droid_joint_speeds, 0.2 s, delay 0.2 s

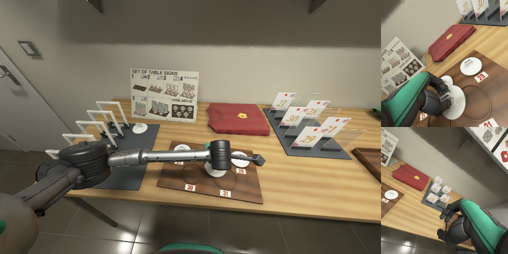R joints 100 121 -51 124 -77 94 -162, 239 -471 455, 1 0 -100, 98 -21 1, 22, tips 15 28 124, 24 65 125, 6 65 125, -10 40 66, -21 39 59. L joints 59 16 -84 107 22 -90 81, 405 -75 93, 0 1 -100, -100 9 0, 8, tips 15 -34 124, 24 -57 125, 6 -57 125, -10 -42 56, -22 -42 51. Torso joints 355. Base. Head 4 41. Camera 98 6 568, 73 6 -68, 8 -100 0

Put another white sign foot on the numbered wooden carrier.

[0.00, 0.00, 0.01, 0.01, 0.00, 0.00, 0.01, 0.77, 0.000, 0.000, 0.000, 0.000, 0.000, 0.000, 0.000, 0.000, 0.000, 0.000, 0.000, 0.000, 0.000, 0.000, 0.000, -0.08, -0.05, -0.12, -0.14, -0.11, 0.13, 0.08, 1.00, 0.000, 0.000, 0.000, 0.000, 0.000, 0.000, 0.000, 0.000, 0.000, 0.000, 0.000, 0.000, 0.000, 0.000, 0.000, 0.001, 0.000, 0.000, 0.00, 0.00, 0.00]
